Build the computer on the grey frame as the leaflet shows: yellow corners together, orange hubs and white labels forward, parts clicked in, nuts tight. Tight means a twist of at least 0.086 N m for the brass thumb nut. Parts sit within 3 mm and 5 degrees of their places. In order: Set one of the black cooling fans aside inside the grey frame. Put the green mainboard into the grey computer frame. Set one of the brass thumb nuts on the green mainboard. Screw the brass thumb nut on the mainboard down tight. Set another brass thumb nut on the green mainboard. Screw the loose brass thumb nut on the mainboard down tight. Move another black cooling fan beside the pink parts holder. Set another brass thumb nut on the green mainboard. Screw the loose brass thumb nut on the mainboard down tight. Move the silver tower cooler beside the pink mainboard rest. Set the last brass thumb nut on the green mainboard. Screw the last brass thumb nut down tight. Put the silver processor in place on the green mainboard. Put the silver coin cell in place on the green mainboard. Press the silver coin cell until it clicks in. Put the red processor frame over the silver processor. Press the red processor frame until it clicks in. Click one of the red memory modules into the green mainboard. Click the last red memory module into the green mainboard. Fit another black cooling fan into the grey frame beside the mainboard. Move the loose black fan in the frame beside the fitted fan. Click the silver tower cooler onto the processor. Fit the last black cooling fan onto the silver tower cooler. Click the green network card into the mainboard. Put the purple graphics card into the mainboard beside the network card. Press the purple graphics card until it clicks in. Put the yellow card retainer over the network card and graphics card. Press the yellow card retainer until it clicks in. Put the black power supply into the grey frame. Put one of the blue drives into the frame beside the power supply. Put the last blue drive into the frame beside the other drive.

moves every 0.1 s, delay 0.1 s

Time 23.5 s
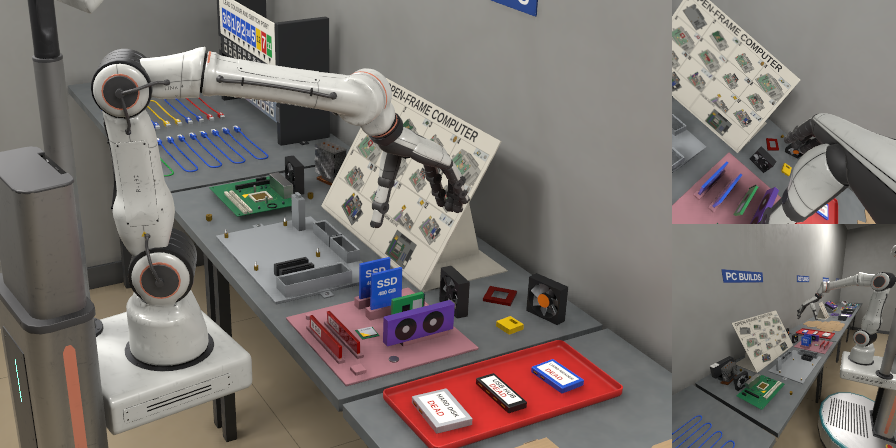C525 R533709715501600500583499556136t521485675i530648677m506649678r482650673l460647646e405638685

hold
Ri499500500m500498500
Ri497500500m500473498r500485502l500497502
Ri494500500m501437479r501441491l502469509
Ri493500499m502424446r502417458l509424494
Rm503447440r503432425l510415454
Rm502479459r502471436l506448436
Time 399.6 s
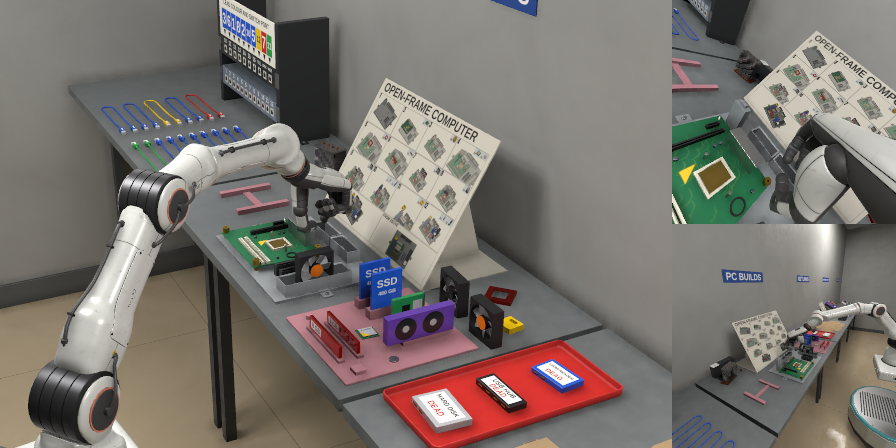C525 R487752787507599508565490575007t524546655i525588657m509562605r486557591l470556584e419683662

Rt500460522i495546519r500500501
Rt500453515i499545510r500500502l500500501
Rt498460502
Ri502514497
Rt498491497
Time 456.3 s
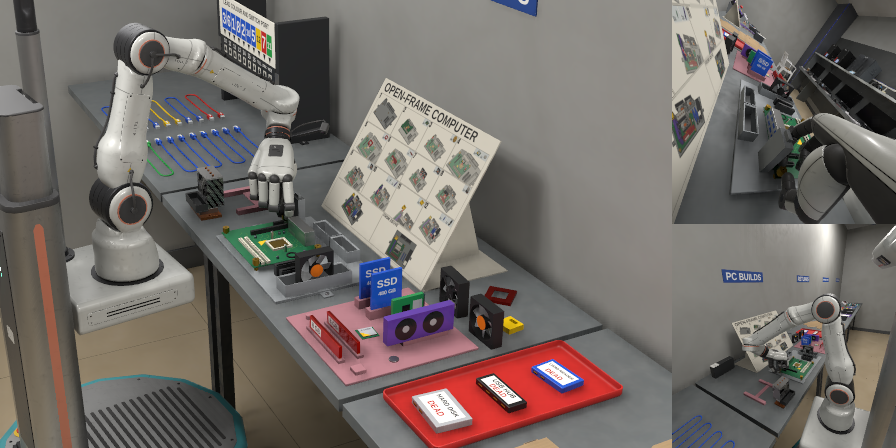C525 R464767828500599484494484402000t515552655i533578657m509563599r486559588l469559579e387659818

Rt511509495
hold
Rt508511495i500492496
Rt504499499i499503500
Rt503496499i499506500
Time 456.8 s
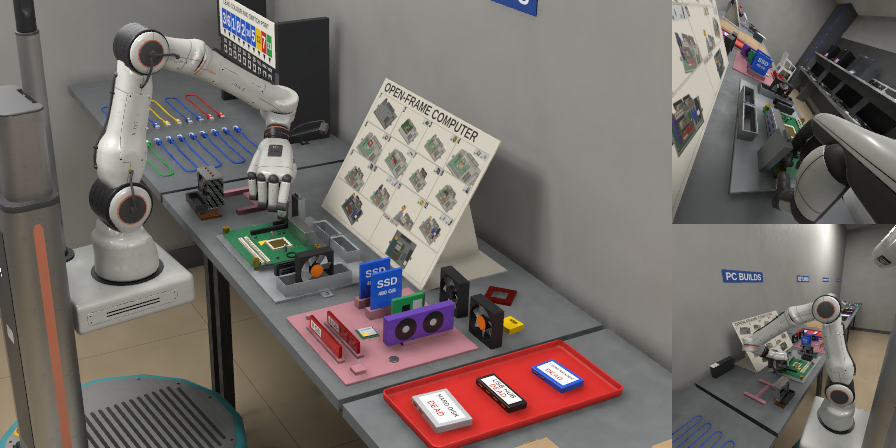C525 R463767828500599484494484402000t523549655i526579656m509563599r486559588l469559579e387659818

Rt501496499
Rt496498500i504503500
Rt489501500i509499500
Rt486505500i512495500
Rt490507500i509494500
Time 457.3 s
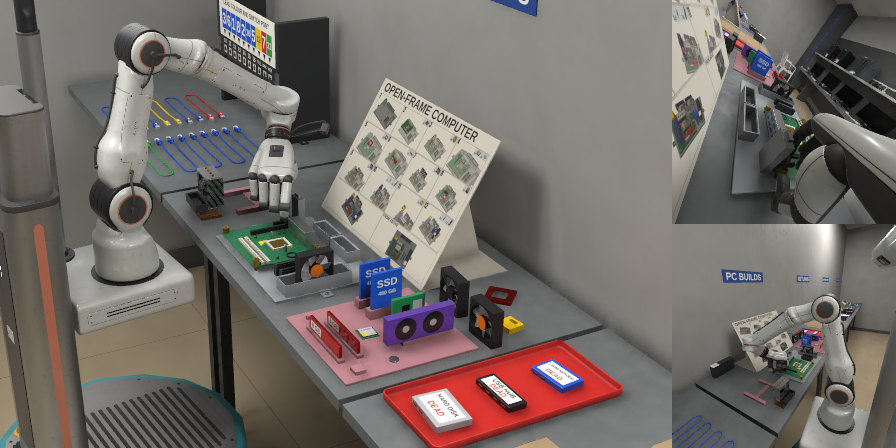C525 R464767828500599483494483402007t520546654i530585656m509563599r486559588l469559579e388660818

Rt498508500i503493499
Rt505509498i497491497
Rt508510497i493489496
Rt509507498
Ri495494496
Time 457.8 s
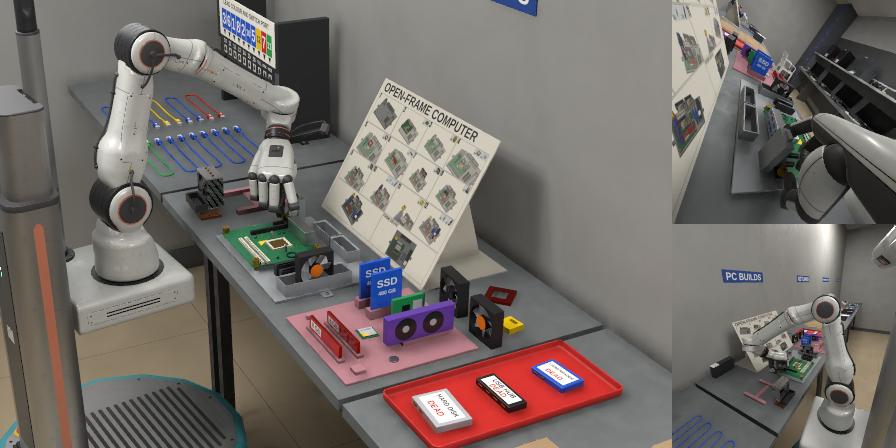C525 R464767828500599483494483402000t512554654i537575655m509563599r486559588l469559579e388660819

Rt510507497i496494496
Rt511507496i496494496
Rt512507495i496494495
Rt512508495i495494495
Rt511509494
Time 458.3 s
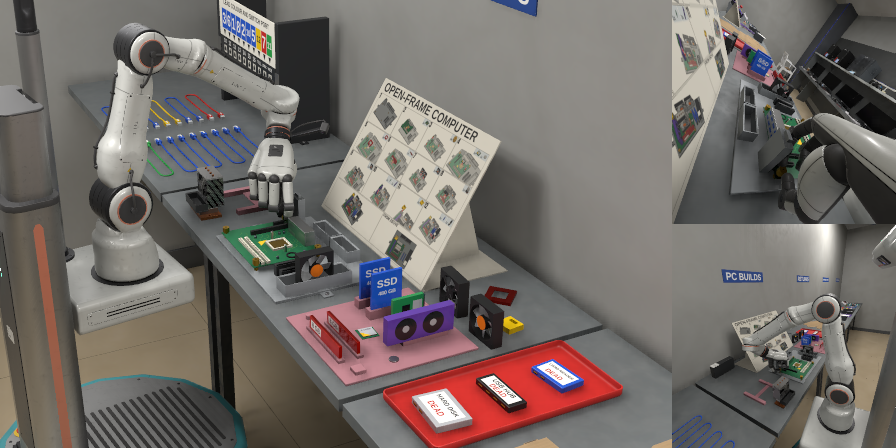C525 R463767828500599484494484402000t515551655i532578656m509563599r486559588l469559579e387659818

Rt509510495i497492496
Rt508511495i499492496
Rt504499499i498502500
Rt503496499i499505500
Rt502495499i499506500
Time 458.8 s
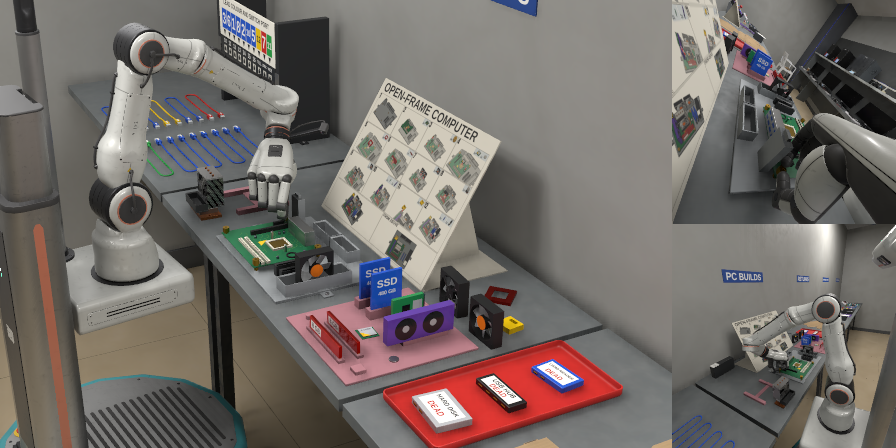C525 R463767828500599484494484402001t523549655i526580656m509563599r486559588l469559579e387659818

Rt498497500i502504500
Rt492500500i507500500
Rt487504500i511496500
Rt487507500i511494500
Rt494507500i506494500
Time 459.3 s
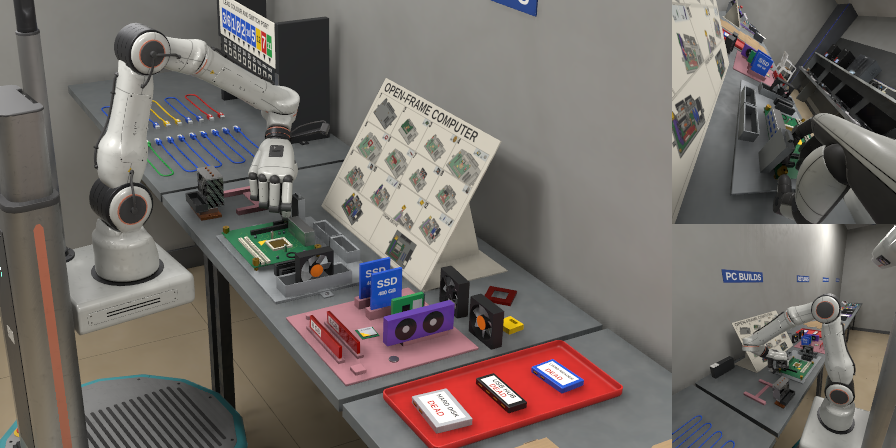C525 R464767828500599483494483402005t517546654i533584656m509563599r486559588l469559579e388660818

Rt502509499i499492498
Rt508510497i494490496
Rt508510497i493490496
Rt509507498i496494497
Rt510506497i496494496
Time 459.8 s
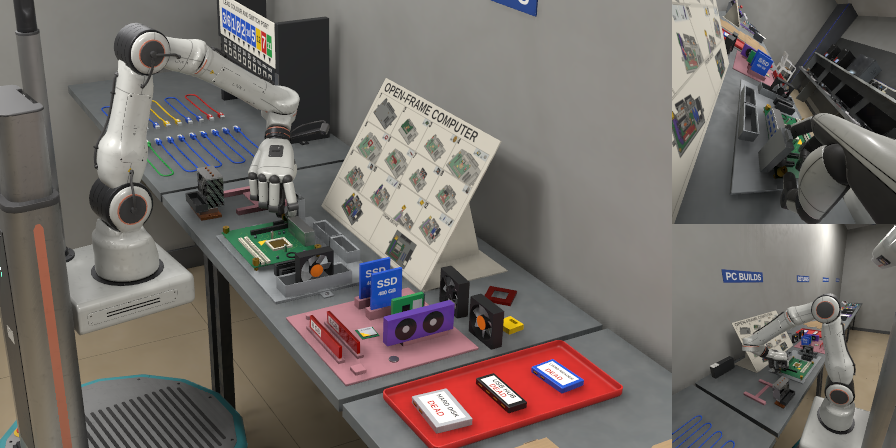C525 R464767828500599483494483402000t512555654i536576656m509563599r486559588l469559579e388660818

Rt511506496i496494495
Rt511507496i495494495
Rt511508495i495494495
Rt512509495i496493495
Ri497493496
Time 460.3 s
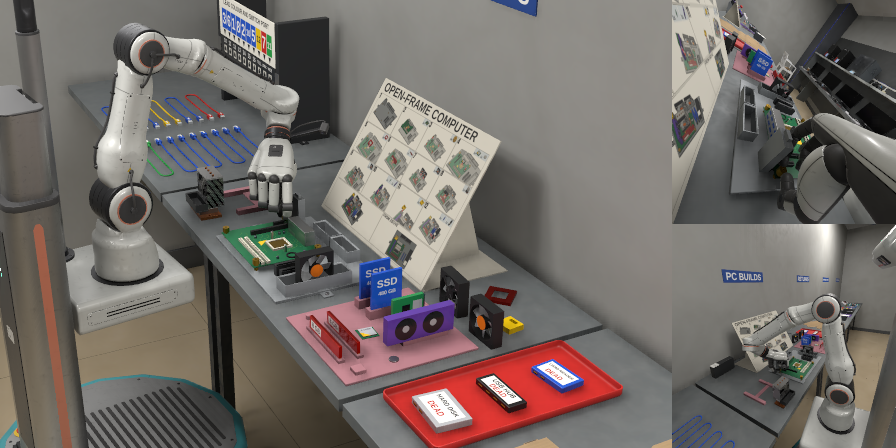C525 R463767828500599484494484402000t516551655i531579656m509563599r486559588l469559579e387659818

Rt510510495
hold
Rt503498499i498504500
Rt502495499i499506500
Rt500495499
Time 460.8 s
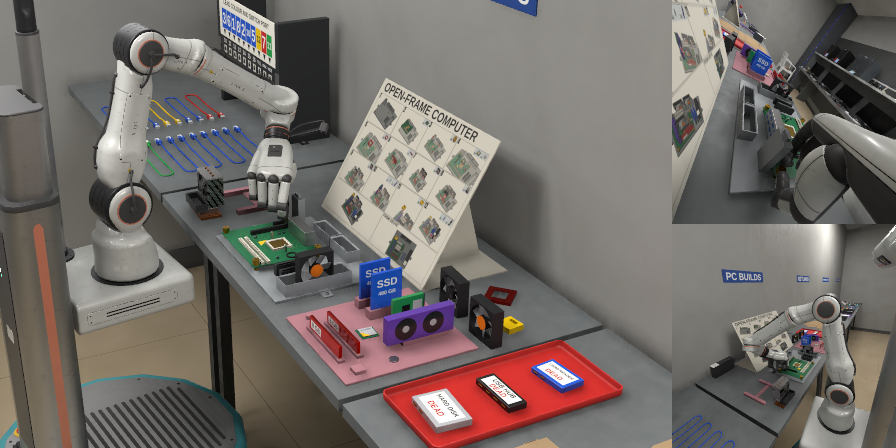C525 R463767828500599484494484402001t524549655i526580655m509563599r486559588l469559579e387659818

Rt494498500i505502501
Rt488503500i510498500
Rt487506500i512495500
Rt491507500i508494500
Rt499508499i501493499
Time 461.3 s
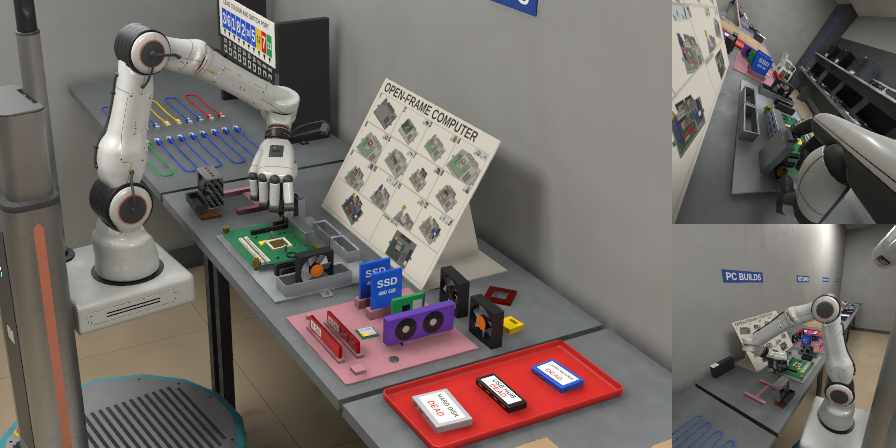C525 R464767828500599483494483402003t514548654i536583656m509563599r486559588l469559579e388660818

Rt505510498i495491497
Rt508511497i493489496
Rt509507498i496493497
hold
Ri496494496
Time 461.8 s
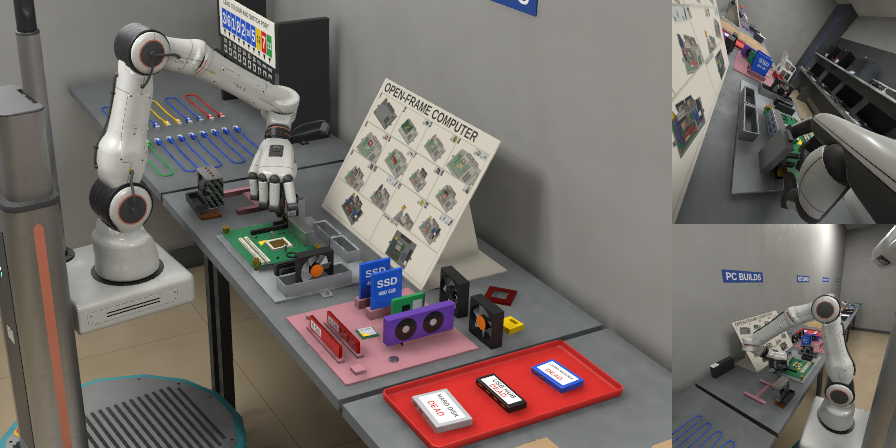C525 R464767828500599483494483402000t512555655i536576656m509563599r486559588l469559579e388660818

hold
Rt509507496
hold
Rt509507496i497493495
hold
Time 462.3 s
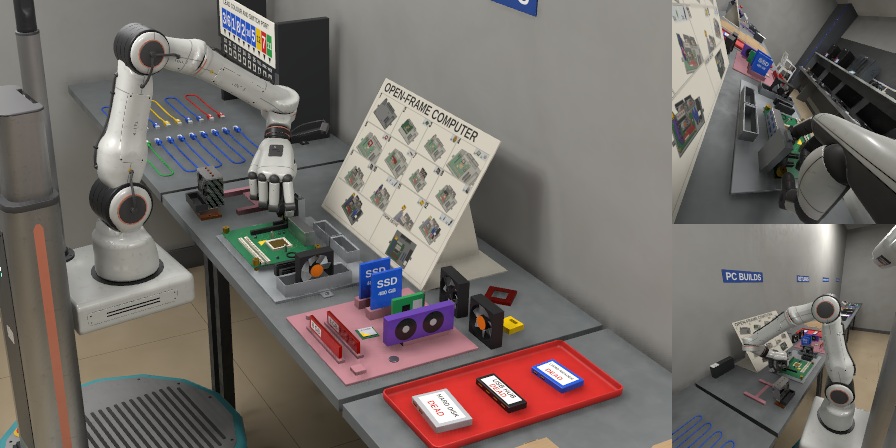C525 R464767828500599484494484402000t514553655i534577657m509563599r486559588l469559579e387660818

hold
Rt505509496
Rt501503498i500498498
Rt498497499i502504499
Rt499496500i503505500
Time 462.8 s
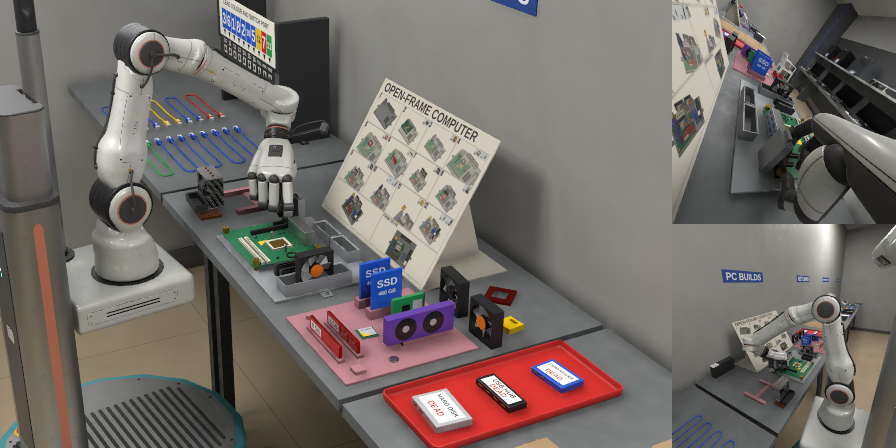C525 R463767828500599484494484402000t515552655i533578656m509563599r486559588l469559579e387659818

Rt501495500i499505500
Rt505496500i495504500
Rt508497500i492503500
Rt501500500i499500500
Rt500501500i500501500m500500502r500500501
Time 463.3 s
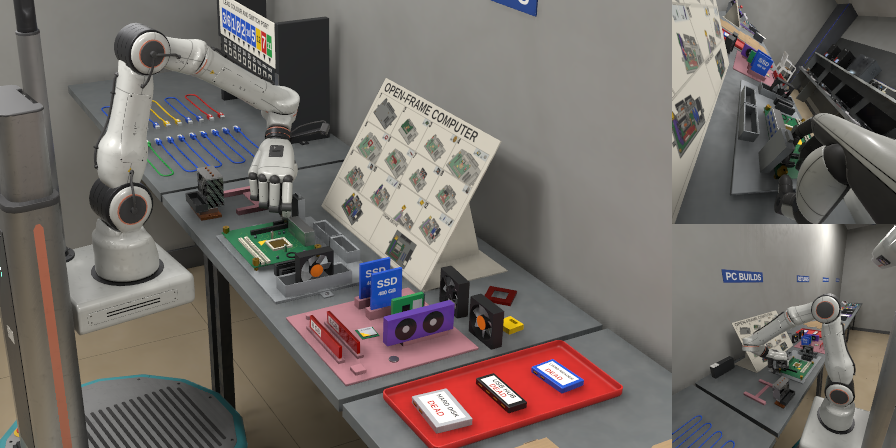C525 R464767828500599483494483402007t519546654i530585656m509563599r486559588l469559579e388660818

Rt504500501i496502501m499499506r500500503l500499502
Rm499499506l501497505
Rt504504500i497498500r500498504
Rt502506500i500495500
Rt500501500r500499502
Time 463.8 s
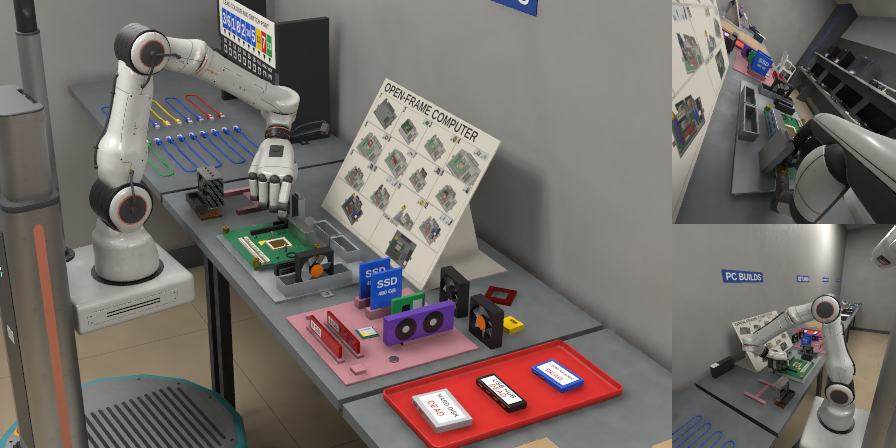C525 R464767828500599483494483402006t524547655i525587656m509562605r486558592l469556584e388660819

Ri500495500
Rt500499499i500495500
Rt501502499i500499499
Rt501506497i501497497m500500497r500501497l501500498
Rt501510496i501494496m500500495r500500496l501501496
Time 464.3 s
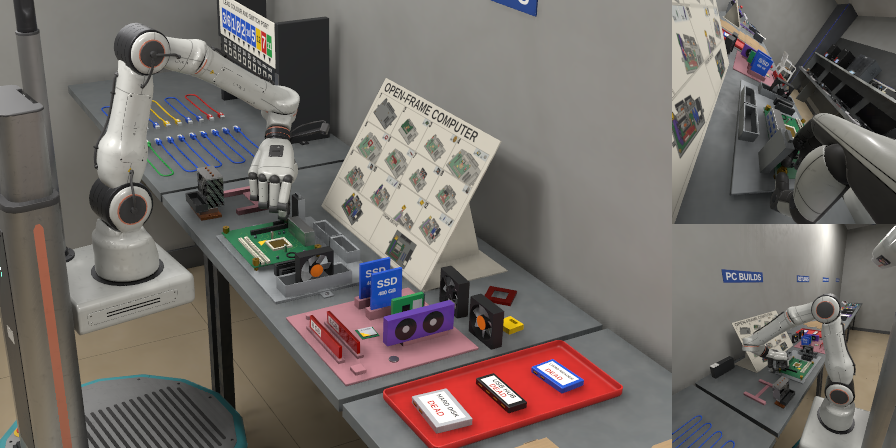C525 R464767828500599483494483402003t524547655i526582657m509562605r486557594l470556584e388660818

Ri501493496r500500496
Ri501493497m500500495r500500496l501501496
Rt501509496m500500496r500500496l501501497
Rm500500496r500501496l500501497
Rm500500496r500501496l500501497
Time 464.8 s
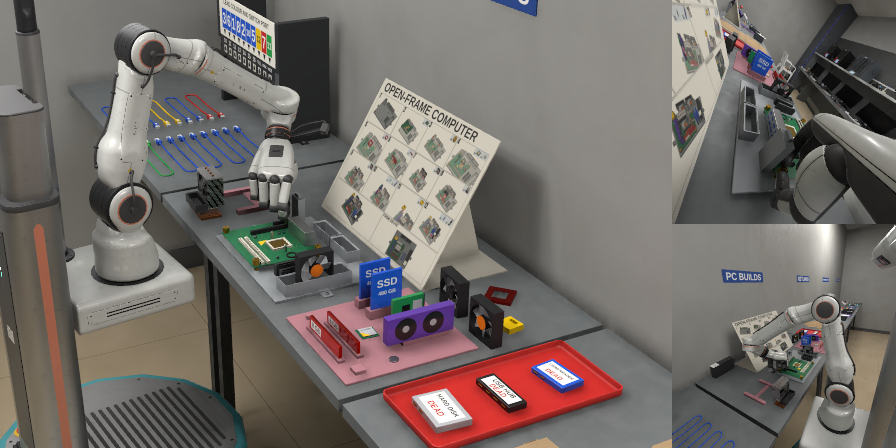C525 R464767828500599483494483402001t524549654i526580655m509562597r486557587l470557578e388660819

Rm500500496r500501496l500501497
Rm500500496r499501496l500501497
Rm500501496r499501497l500501497
hold
Rm500502498r500502498
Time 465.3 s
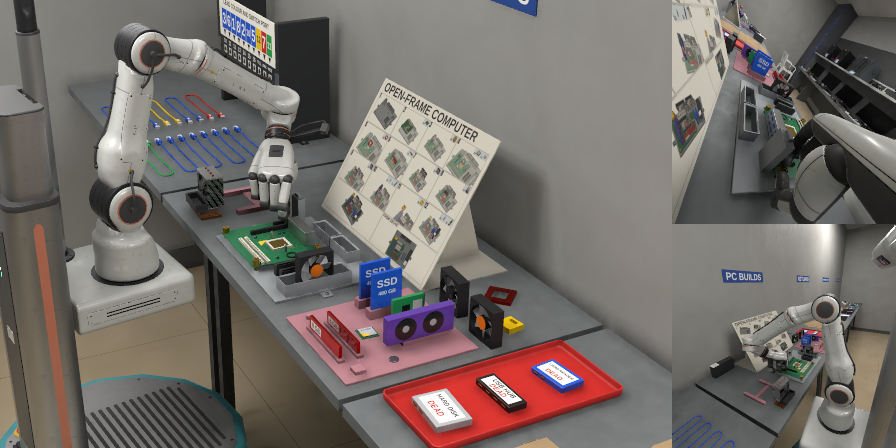C525 R464767828500599483494483402001t524549654i526580655m509562590r486559581l469559573e388660819

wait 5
Rt501508497i501493497m500500501r500500501l500500501
Rt500499499i500502499m500500503r500499502l500499502
Rt499495500i500505500m500499504r500499503l501499503
Rt496496500i504504500m500499504r500499503l501499503
Rt491500500i509500500m500500503r500500503
Rt488504500i511496500m500500502r500500503l500500502
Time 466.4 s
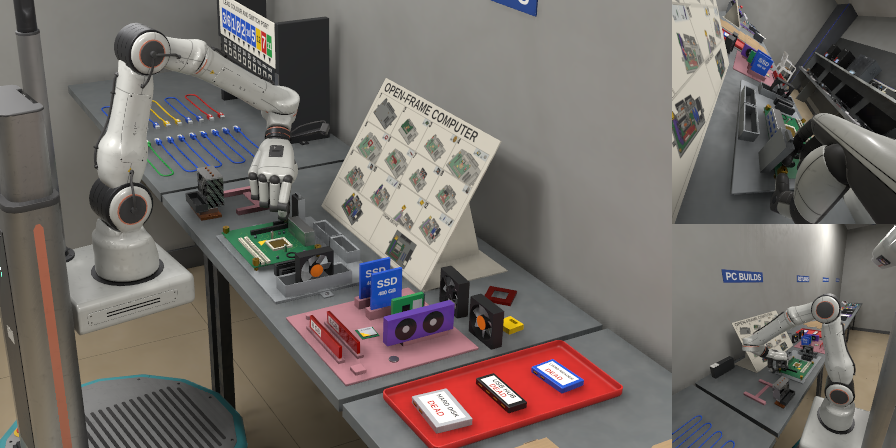C525 R464767828500599483494483402007t523545654i527585655m509563593r486559583l469558576e388660819

Rt490506500i509494500m500500502
Rt496507500i503494500m500500502l501500502
Rt503509499i497492498m500500502r500500501
Rt508511497i494489496
Rt509507498i494492496m500500501r500499501
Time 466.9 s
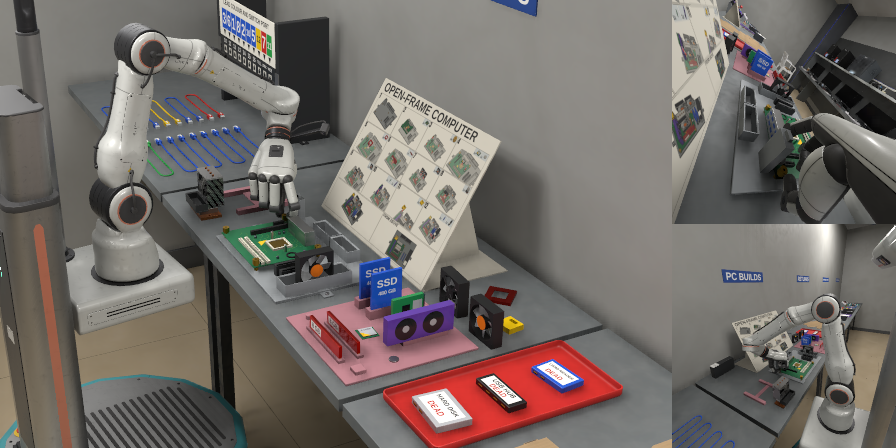C525 R464767828500599483494483402000t511553654i538576655m509563597r486559587l470558578e388660818

Rt509506498l500500501
Rm500500501r500500501
Rt510507496i496494495
Rt511507496i495494495
Rt512507495i495493495
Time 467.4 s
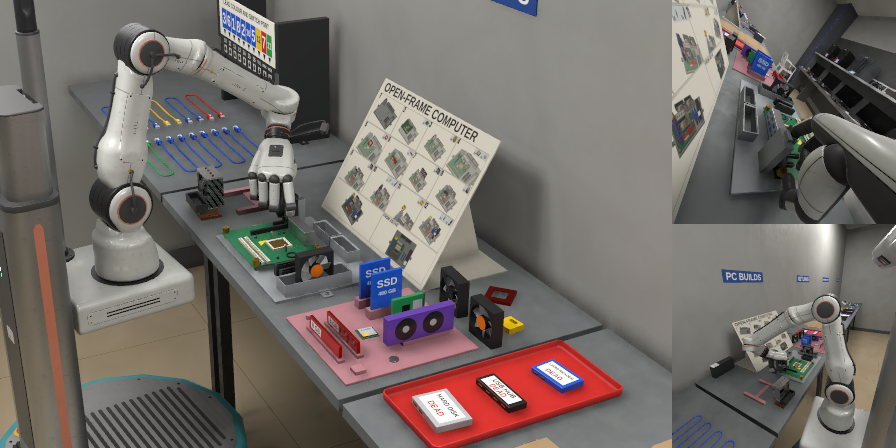C525 R464767828500599484494484402000t514553655i534577656m509563598r486559588l469558580e387659818

Rt511508495i496492495
Rt510509495i498492495
Rt508510495r500500501
Rt504499500i498502500m500500501
Rt503497500i498504500
